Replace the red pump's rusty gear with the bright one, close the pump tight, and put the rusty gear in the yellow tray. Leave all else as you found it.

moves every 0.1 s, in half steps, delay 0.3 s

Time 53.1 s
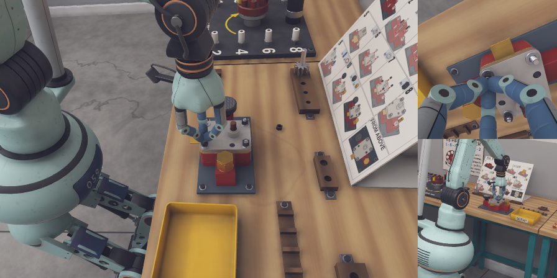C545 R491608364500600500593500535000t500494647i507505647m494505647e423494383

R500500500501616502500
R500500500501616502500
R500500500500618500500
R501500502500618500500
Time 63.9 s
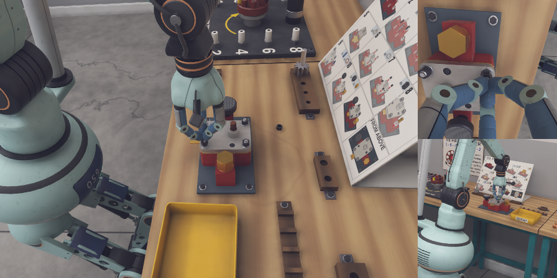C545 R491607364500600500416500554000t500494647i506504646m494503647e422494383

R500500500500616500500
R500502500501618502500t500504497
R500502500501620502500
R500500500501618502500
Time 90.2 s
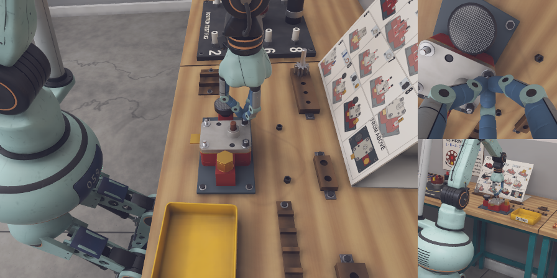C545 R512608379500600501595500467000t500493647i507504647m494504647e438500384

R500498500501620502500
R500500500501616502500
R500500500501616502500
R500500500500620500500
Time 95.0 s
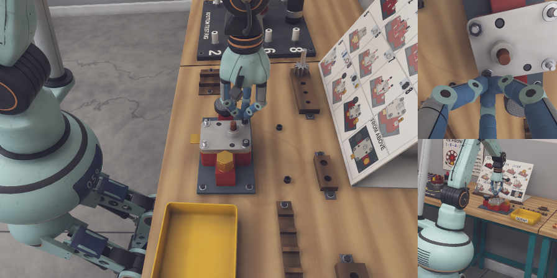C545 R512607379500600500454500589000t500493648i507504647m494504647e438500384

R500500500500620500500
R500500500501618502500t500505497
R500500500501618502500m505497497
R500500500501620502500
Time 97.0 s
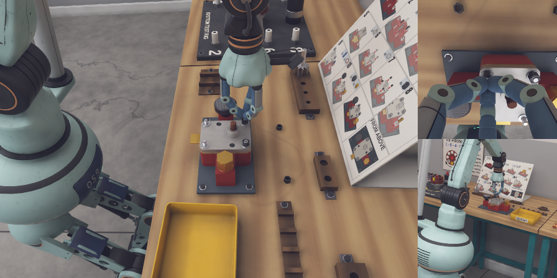C545 R512608379500600500430500429000t500493647i507504646m494504647e438500384

R500524500500432500500
R502522499499390498500m504499498
R503522500499380498500t500506497i494496497m507498497
R501522502498380501500t500511494i489494494m512495494
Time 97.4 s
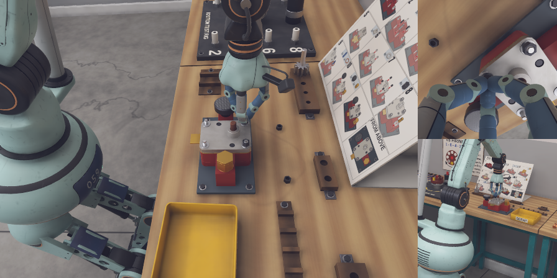C545 R512610379500600500409501459000t500492647i507504646m495503646e439500384

R501520502498378501500t500513493i487492492m515493492
R501520502500378500500t500514493m515492492
R500520500500380500500i487492492
R500520500498380501500t500514493
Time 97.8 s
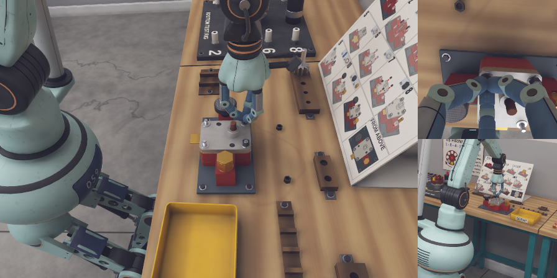C545 R512610379501600500474500404000t500493647i506503645m495503645e439500384

R500520500498378501500
R500520500500378500500i486492492
R500520500500380500500t500515493m515491492
R500520500498380501500
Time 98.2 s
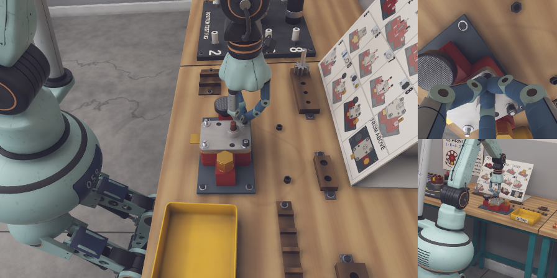C545 R513610379501600500559499419000t500493647i506503645m495503645e439500384

R500520500498380501500
R500522500500378500500
R500522500500380500500
R500522500498380501500
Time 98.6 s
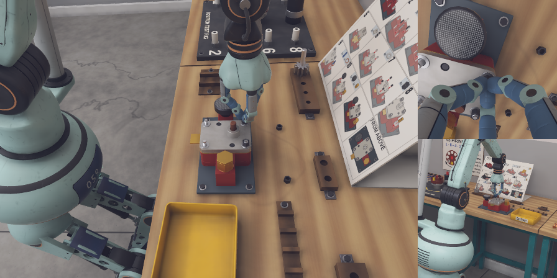C545 R512610379501600500600499496000t500494647i506504646m495503646e439500384

R500522500498380501500
R500522500500380500500
R500522500500380500500
R500522500498380501500
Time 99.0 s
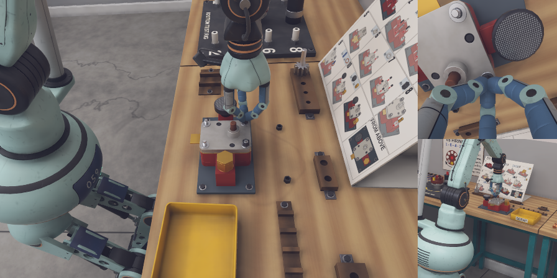C545 R512610379501600500565499576000t500494647i506504646m495503646e439500384

R500522500498380501500
R500522500498380501500
R500522500500380500500
R500522500500380500500
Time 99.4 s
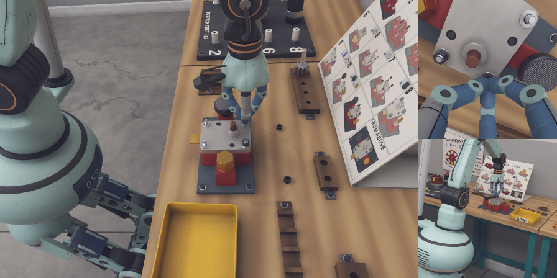C545 R513609379501600500482500598000t500494647i506504646m495503646e439500384

R500518500498388501500
R500502500498430501500
R498486501500474500500
R497484500t500513492
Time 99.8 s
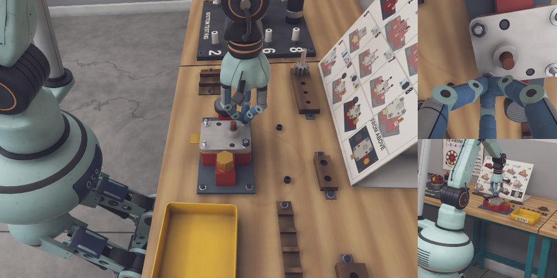C545 R513609379500600500408500539000t500494647i506504646m495503646e439500384

Rt500513493
hold
hold
R501500502500550500500
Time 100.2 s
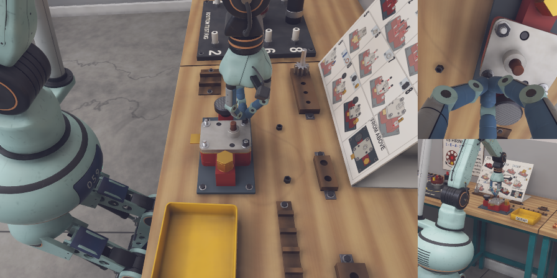C545 R512607379500600501404500528000t500494647i506504646m495504647e437499384

R500500500500600500500
R500500500501616502500t500511494i489493493m512492492
R500500500501620502500t500505497i496497498m505497497
R500500500501618502500
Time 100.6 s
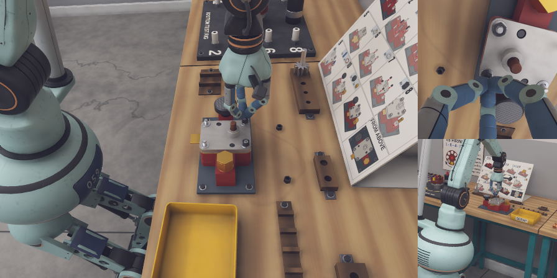C545 R512607379501600500414500552000t500494648i506504646m495504647e437499384

R500500500501618502500t500505497
R500500500501618502500
R500500500501618502500t500505497
R500500500501616502500i496497497
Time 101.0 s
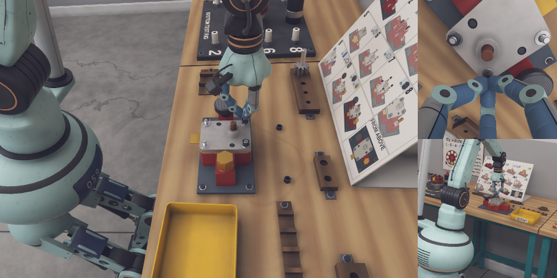C545 R512607379500600501487500599000t500493648i507504647m494504647e437499384

R500500500501618502500
R500502500501618502500
R500502500501618502500m505498497
R500500500500618500500
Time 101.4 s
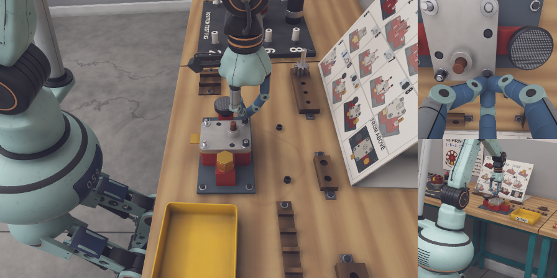C545 R512607379500600501569499572000t500493647i507504647m494504647e437499384

R500500500500616500500t500505497
R500500500501620502500
R502500499501620502500
R502500499501620502500
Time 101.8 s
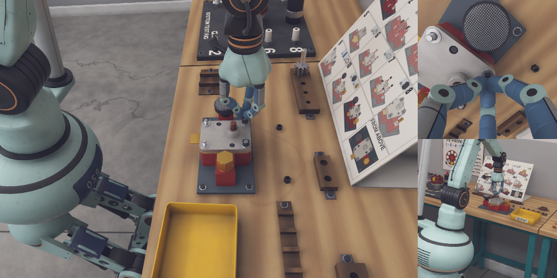C545 R512607379501600500600499491000t500493647i507504646m494504647e437499384

R500500500501616502500
R498500501501618502500t500504498
R500500500500620500500
R500500500500616500500
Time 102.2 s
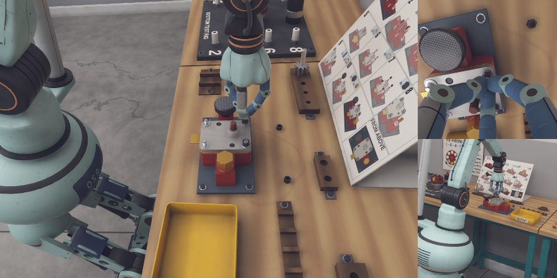C545 R513607379500600500555500416000t500493647i507504646m494504647e438500384

R500500500501618502500
R500500500501620502500
R500502500500618500500
R500508500500616500500i496497498
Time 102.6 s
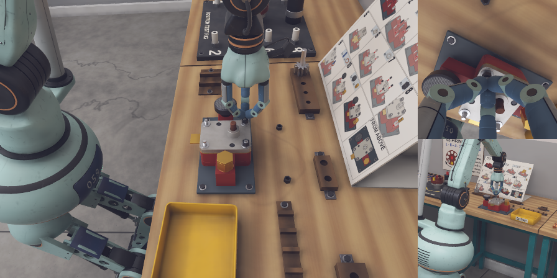C545 R512607379500600500468500405000t500493647i507504646m494504647e438499384

R500514500501600502500
R500520500500518500500
R500524500499430498500m505498498
R500522500499388498500t500505497
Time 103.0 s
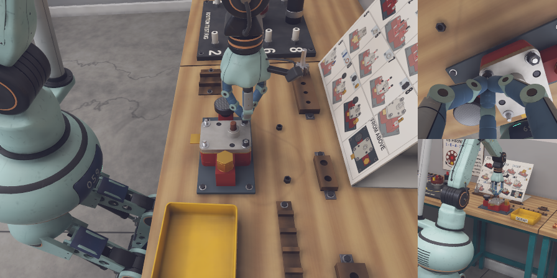C545 R513609379500600501404500472000t500493647i507504647m494504647e438500384

R502520499498378501500t500509495i491495494m508496496
R502520499498378501500t500514493i485492491m513493492
R501520502500378500500m514492492
R500518500500378500500t500514494
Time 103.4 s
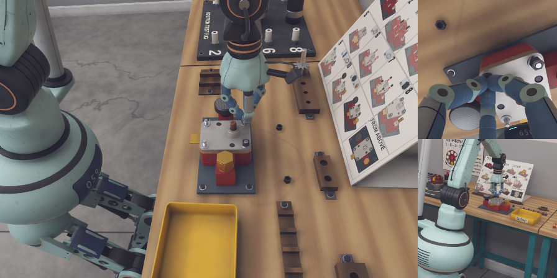C545 R512610379501600500434501425000t500492647i508503647m495503645e439500384

R500520500498380501500
R500520500498382501500i485492491
R500520500500380500500
R500520497500380500500t500514494i484491491m514490492
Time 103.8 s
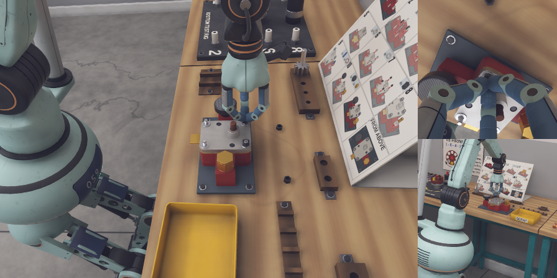C545 R513610379501600500518500402000t500494647i508504647m496504645e439500384

R502520499498380501500
R502520499498380501500t500514493
R502520499500380500500
R502522499499380498500
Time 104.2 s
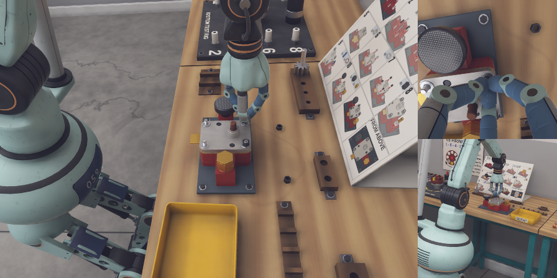C545 R512609379501600501588500453000t500495647i508504647m496505646e439500384

R502522499497380500500i484491490
R503522500498378501500
R503522500498376501500
R501522502500378500500
